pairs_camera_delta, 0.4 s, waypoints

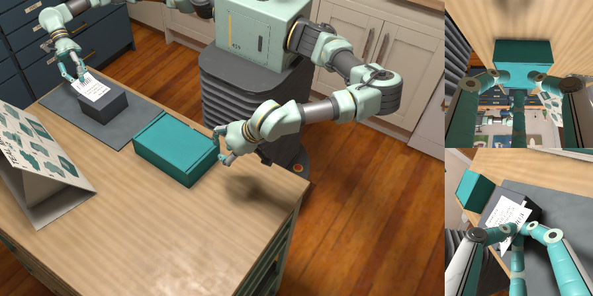R -486 -233 1414, 44 90 -5, -46 27 84, 0, tips 0 -12 146, 7 2 146, -3 -1 145. L 2 1 1139, -46 27 85, -17 91 -38, 30, tips 0 23 146, 20 -11 146, -20 -11 147. Base. Camera 1031, -1 -64 -77

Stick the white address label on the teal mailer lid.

R: position x=-48 y=-76 z=-40 rotation rx=-0.1 ry=+0.0 rz=-0.1 grip=+1 thumb thumb_x=+0 thumb_y=+11 thumb_z=-6 index index_x=-16 index_y=-7 index_z=-11 middle middle_x=+15 middle_y=-7 middle_z=-10 | L: position x=-1 y=-1 z=+0 rotation rx=+0.0 ry=+0.0 rz=+0.0 grip=+1 thumb thumb_x=+0 thumb_y=+1 thumb_z=+0 index index_x=+0 index_y=-1 index_z=+1 middle middle_x=+0 middle_y=+0 middle_z=+0 | base forward=+0 left=+0 turn_left=+0.0
